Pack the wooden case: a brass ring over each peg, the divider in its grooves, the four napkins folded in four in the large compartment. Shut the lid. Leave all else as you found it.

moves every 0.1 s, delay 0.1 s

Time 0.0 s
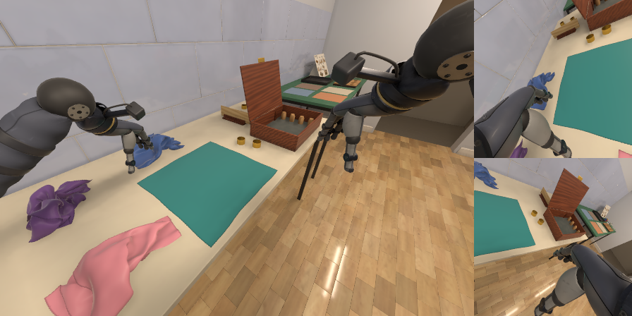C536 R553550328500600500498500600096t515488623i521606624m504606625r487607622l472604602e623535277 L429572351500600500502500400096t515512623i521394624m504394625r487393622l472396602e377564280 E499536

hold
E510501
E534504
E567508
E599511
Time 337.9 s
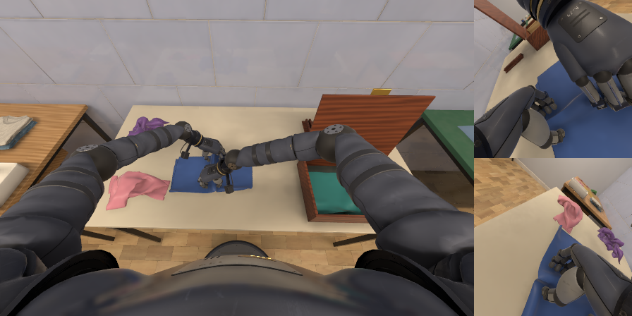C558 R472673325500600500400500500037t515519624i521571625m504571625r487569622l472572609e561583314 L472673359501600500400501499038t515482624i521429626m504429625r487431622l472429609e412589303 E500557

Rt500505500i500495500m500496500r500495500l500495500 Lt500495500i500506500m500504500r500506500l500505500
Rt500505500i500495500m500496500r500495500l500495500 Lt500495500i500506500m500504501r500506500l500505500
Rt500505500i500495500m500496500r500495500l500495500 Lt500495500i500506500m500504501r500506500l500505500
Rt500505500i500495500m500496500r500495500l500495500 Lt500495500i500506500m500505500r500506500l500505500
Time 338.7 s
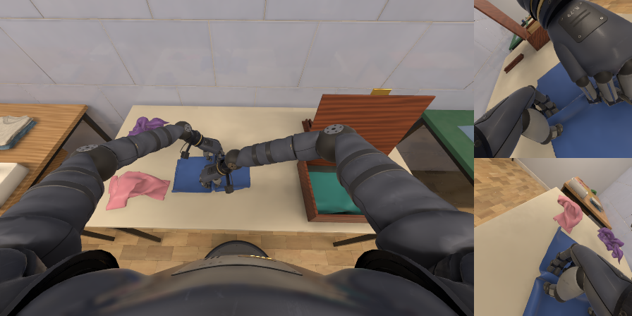C558 R472673325500600500400500500018t515527625i521560626m504561625r487556622l473559609e561583314 L472673359501600500400501499015t515471625i521442626m504441626r487446622l472441609e412589303 E500557

Rt500508499i500493499m500495500r500494500l500495500 Lt500494500i500508499m500506500r500506499l501505500
Rt500509499i500492499m500494499r501494500l500495500 Lt500493499i500507499m500506499l501505500
Rt501508499i500492498m500494499l500495500 Lt500492500i500506499m500506500l500505500
Rt501508499i500493498m500495500l500495500 Lt500497500m500505500l500504500
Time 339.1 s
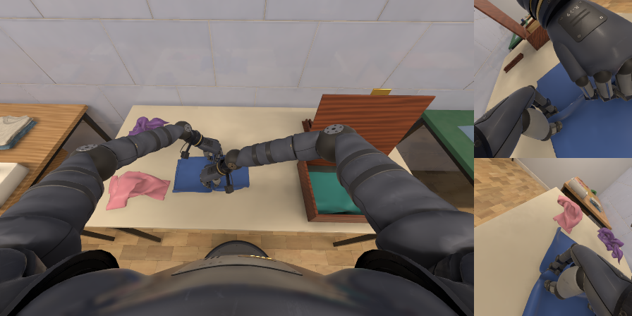C558 R472673325500600501400500500006t514533625i521554626m504554625r487549622l472553609e562583314 L472673359500600501400500499003t515467625i521450626m504448625r487452621l473447609e412589303 E500557

Rt501503499i500498499m500495500 Lt500496499i500502499m500501500l500503500
Rm500495500 Lt501483495i499508497m500504498
Rt501505499m500499499 Lt502473490i498513494m501506496
Rt502516496i499494498m500498498 Lt503466485i498517492m501508495
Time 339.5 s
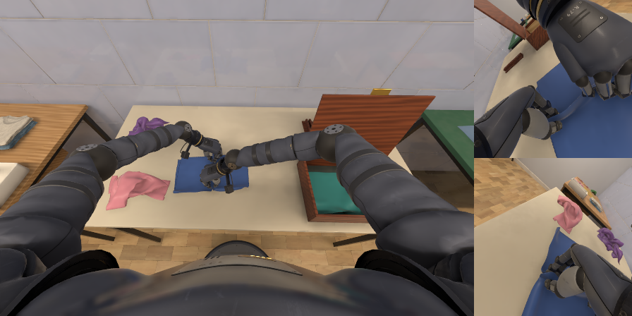C558 R472673325500600501400500500003t514533625i522551625m504550626r488548622l472549609e561582314 L472673359500600501400500499000t515466625i521451625m504451625r487453621l472451609e412589303 E500557

Rt503526491i498488495m500496497 Lt503468486m501508496
Rt504532486i498484493m501493496
Rt505530487m501492496
hold
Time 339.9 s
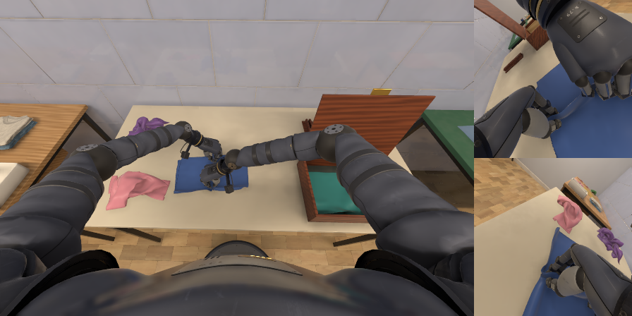C558 R472673325500600501400500500000t513537624i521551625m504552625r488548622l472549609e561583314 L472673359500600501400500499000t515464625i521450625m504451625r487453621l472451609e412589303 E500557

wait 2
R501500499m500491496 L499500500e498496501
R501496499 L499496499
R501489499 L499489500
R500482498t505530487i498483493 L499482499
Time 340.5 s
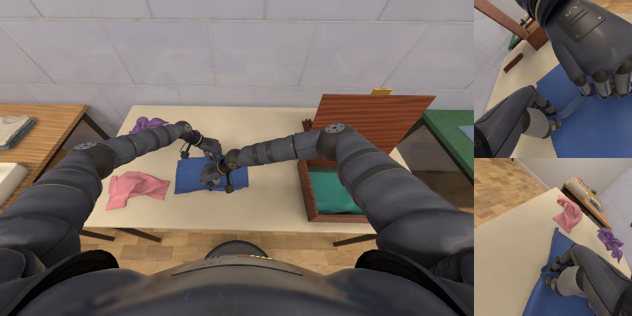C558 R472672325500600500400500500000t514537624i521551626m503552626r488548622l472549609e562582314 L472673358500600501400500500000t515464625i521450625m504451625r487453621l472451609e411588303 E500557

R500479498 L501479498
R501478498 L500479498
R502477498500499500500e506482505 L501478498500499500500
R502477496499498500500t505531486e505481505 L501477498
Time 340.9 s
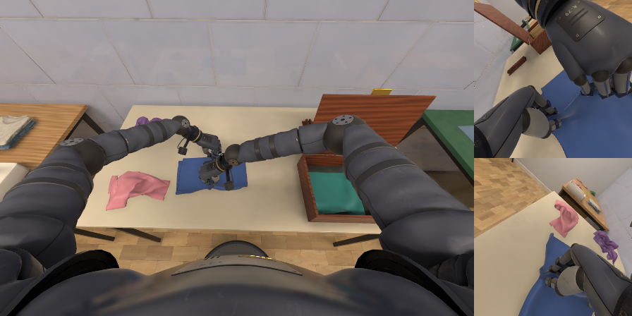C558 R472662324500600500400500500000t513537625i520551626m503551626r488548622l472549609e565574317 L472663358500600501400500499000t515464625i521450625m504452625r487453621l472451609e405582303 E500557

R503477495499498499500 L501477495500498500500
R505476494500498499500 L501476494
R505475493500497500500r500499499 L502475494500498500500e489483500
R505475492 L502475494500497500500e489482500
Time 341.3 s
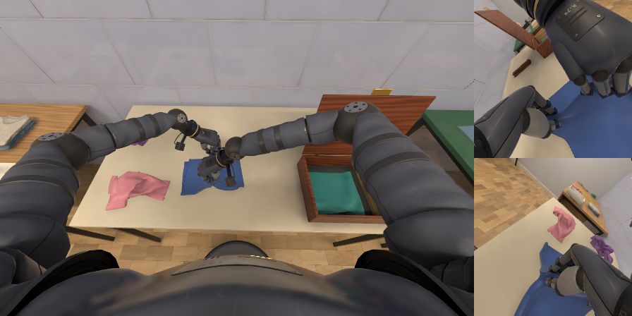C558 R474652322501600500400501497000t513537625i520551626m503551625r488548622l472549609e569566318 L473653356500600501400500497000t515464625i521450625m504452625r487453621l472451609e400575302 E500557

R505475493500498500500 L502475494500497500500e489484498
R505475492500497500500 L502476493499498500500e490486497
R507476491499496500500 L502476491499497500500e490485497
R508478489499496500500 L504477489500497500500e490485497
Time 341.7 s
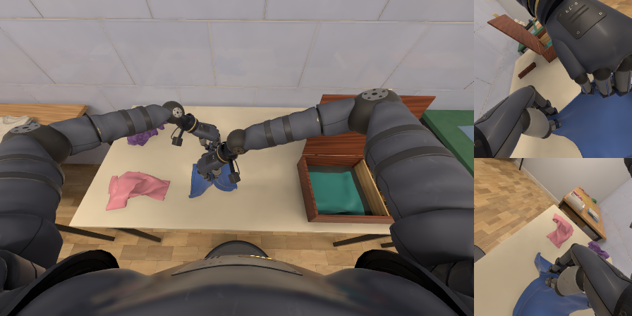C558 R476641319500600500400500492000t513537625i520551626m503551625r488548622l472549609e573559318 L473642353500600501400500492000t515464625i521450625m504452625r487453621l472451609e395568301 E500557

R510478487500496500500 L506477488500496500500e490485496
R511479486500496500500 L506478486500496500500e491486496
R512479485499496500500 L506478485500495500500e491484496
R512479485499495499500 L506479484500495500500
